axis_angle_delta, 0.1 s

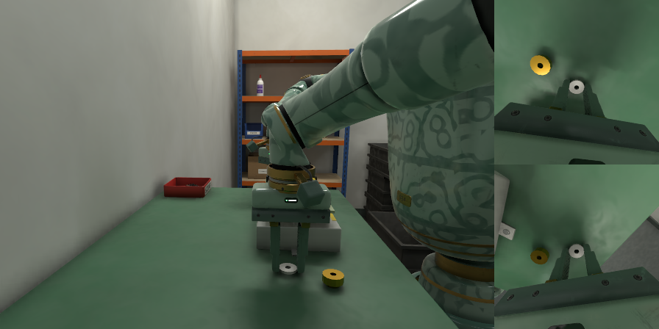R 411 -261 18, -1 0 -100, 66 -75 0, 27. L 435 208 18, 0 0 -100, 100 -7 0, 27. Base. Camera 498 654 249, 0 -99 -17, -100 0 0

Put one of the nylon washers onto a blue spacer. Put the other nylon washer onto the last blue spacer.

right position: 0.0 0.0 3.3; gripper: 2.1
left position: 0.0 0.0 2.7; rotation: 0.35 -0.94 0.00 0.1; gripper: 2.1
base: 0.0 0.0 0.0
